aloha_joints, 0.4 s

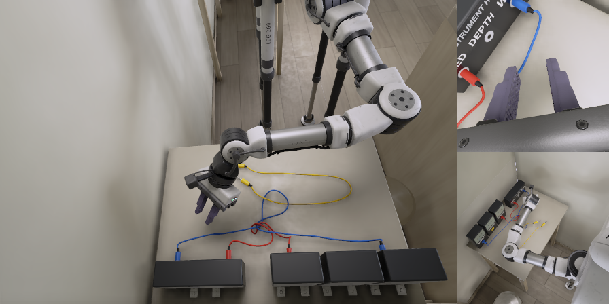R joints -17 81 88 103 126 63 -45, 750 -393 109, 44 -47 -76, -73 -68 0, 30. Torso joints 688. Base. Camera 949 -243 782, -49 -10 -87, 4 99 -14
[-0.294, 1.411, 1.543, 1.802, 2.200, 1.099, -0.785, 0.27, 0.688, 0.000, 0.000, 0.000]

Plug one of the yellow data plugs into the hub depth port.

[-0.450, 1.411, 1.543, 1.800, 1.729, 0.935, -0.005, 0.27, 0.688, 0.000, 0.000, -0.001]
